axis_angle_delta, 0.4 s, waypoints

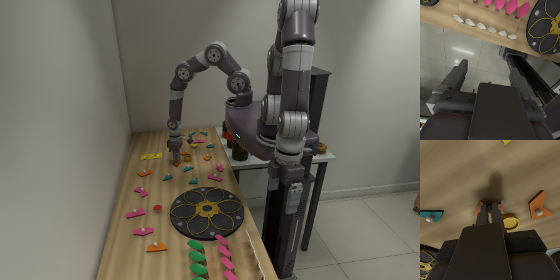R 350 -328 822, -1 1 -100, -41 -91 0, 12. L 141 407 1097, 0 0 -100, 0 -100 0, 94. Base. Camera 484 931 1574, -22 -87 -45, -97 25 0

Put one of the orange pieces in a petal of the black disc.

right position: 0.0 0.5 2.4; rotation: -0.39 -0.40 0.83 0.4; gripper: 0.8
left position: 0.1 -0.1 0.1; rotation: 0.51 -0.86 -0.07 0.1
base: 0.0 0.0 0.0
